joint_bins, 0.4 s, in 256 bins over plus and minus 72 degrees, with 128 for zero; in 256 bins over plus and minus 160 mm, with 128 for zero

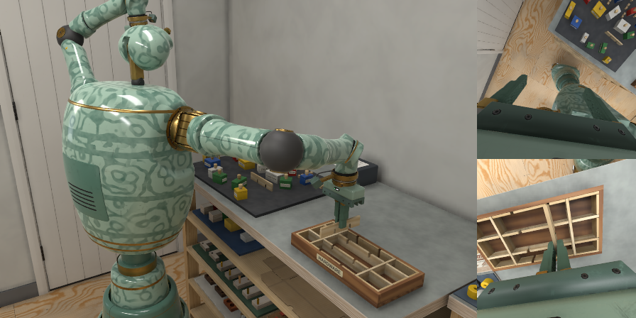R joints 75 108 -82 110 118 -90 -131, 280 -564 103, -1 -1 -100, 33 94 -1, 5. L joints 168 51 -106 110 -93 141 -172, 286 239 485, 10 0 -100, 0 -100 0, 110. Torso joints 336. Base. Camera -712 -1022 680, 72 60 -34, 64 -77 -1

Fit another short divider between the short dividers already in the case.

127 128 123 127 123 136 125 0 128 128 128 128 128 128 128 255 128 128 128 128
